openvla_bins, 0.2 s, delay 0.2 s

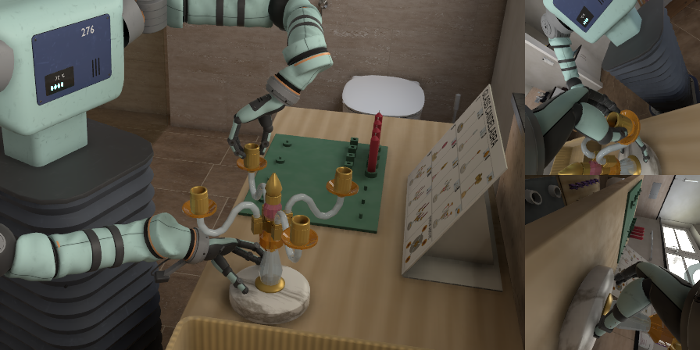R -19 189 1285, 73 68 1, 45 -49 75, 79, tips 3 -6 103, 13 87 105, 3 84 106. L -21 -46 1279, -2 89 45, 97 -9 24, 24, tips 13 -20 104, 20 -56 105, 5 -57 105. Base. Camera 818, 2 -88 -48

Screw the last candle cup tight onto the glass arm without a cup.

128 128 128 128 128 128 201 128 128 128 128 128 128 128 128 128 128 128 128 128 128 128 132 128 133 128 128 121 128 128 121 128 128 128 128
